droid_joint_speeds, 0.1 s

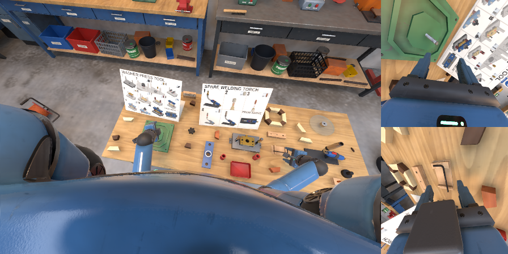R joints 55 6 80 26 -70 29, 412 -535 73, 50 0 -86, -86 1 -50, 60. L joints 11 -24 116 0 -52 -80, 421 282 137, 63 12 -77, 71 31 63, 65. Torso joints 838. Base. Camera 91 10 923, 43 7 -90, 17 -99 0

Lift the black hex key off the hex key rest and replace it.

[0.00, 0.04, -0.07, 0.01, 0.02, -0.01, 0.36, -0.01, 0.00, 0.00, -0.01, 0.00, 0.01, 0.31, 0.000, 0.000, 0.000, 0.00]
